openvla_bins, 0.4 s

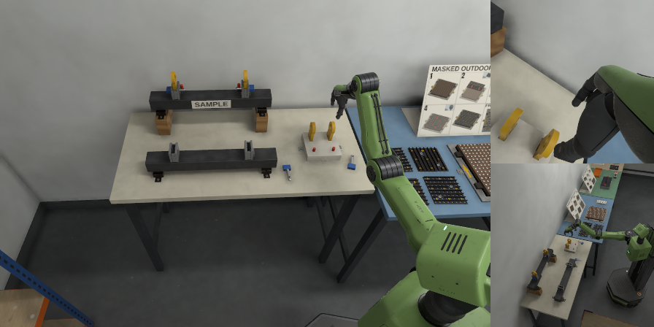R 350 -212 1254, -6 64 77, -9 -77 63, 41, tips 15 8 125, 15 85 125, 6 44 74, -10 40 66. Base. Camera 1006, 2 -64 -77

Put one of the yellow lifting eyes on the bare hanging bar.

130 138 137 128 132 128 110 128 128 128 128 128 128 128 128 128 128 128 128 128 128 128
